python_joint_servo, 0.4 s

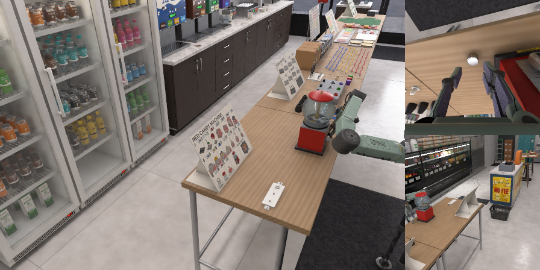R joints -38 102 67 128 85 97 101, 607 -181 70, 32 -7 -94, 22 98 0, 45. Torso joints 567. Base. Camera 503 1503 998, 43 -73 -53, -87 -50 -3
arm.servo_j([-0.665, 1.784, 1.167, 2.226, 1.486, 1.688, 1.770])
arm.gripper.move(0.045)
torso.move(0.567)
base.move(0.000, 0.000, 0.000)

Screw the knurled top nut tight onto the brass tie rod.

arm.servo_j([-0.677, 1.745, 1.237, 2.263, 1.547, 1.649, 1.757])
